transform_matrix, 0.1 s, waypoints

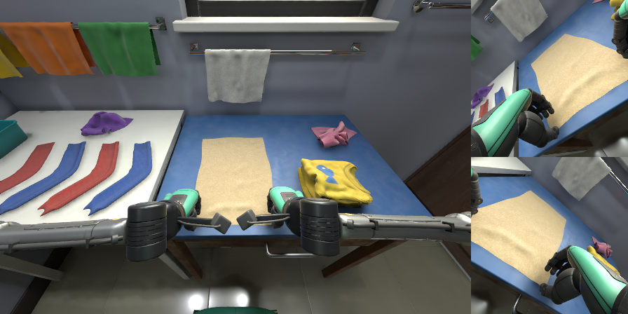R 387 -103 785, 0 1 -100, 100 0 0, 25, tips 15 27 124, 21 67 126, 4 67 125, -13 67 122, -27 69 109. L 381 109 784, 0 0 -100, -100 0 0, 25, tips 15 -27 125, 21 -67 125, 4 -67 125, -12 -67 122, -28 -69 109. Base. Head 0 33. Camera 182 0 1218, 70 0 -71, 0 -100 0
right matrix: 0.000 1.000 0.001 0.387 1.000 0.000 0.007 -0.103 0.007 0.001 -1.000 0.785; gripper: 0.025; thumb: 0.015 0.027 0.124; index: 0.021 0.067 0.126; middle: 0.004 0.067 0.125; ring: -0.013 0.067 0.122; little: -0.027 0.069 0.109
left matrix: 0.004 -1.000 -0.002 0.381 -1.000 -0.004 0.002 0.109 -0.002 0.002 -1.000 0.784; gripper: 0.025; thumb: 0.015 -0.027 0.125; index: 0.021 -0.067 0.125; middle: 0.004 -0.067 0.125; ring: -0.012 -0.067 0.122; little: -0.028 -0.069 0.109
base: 0.000 0.000 0.000
head: -0.001 0.577

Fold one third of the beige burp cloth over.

right matrix: 0.000 1.000 -0.001 0.384 1.000 0.000 0.008 -0.103 0.008 -0.001 -1.000 0.780; index: 0.021 0.066 0.126; ring: -0.012 0.067 0.122; little: -0.028 0.068 0.110
left matrix: 0.003 -1.000 0.000 0.378 -1.000 -0.003 0.002 0.109 -0.002 0.000 -1.000 0.779; gripper: 0.026; thumb: 0.015 -0.026 0.124; middle: 0.005 -0.067 0.125
base: 0.000 0.000 0.001
head: -0.006 0.577
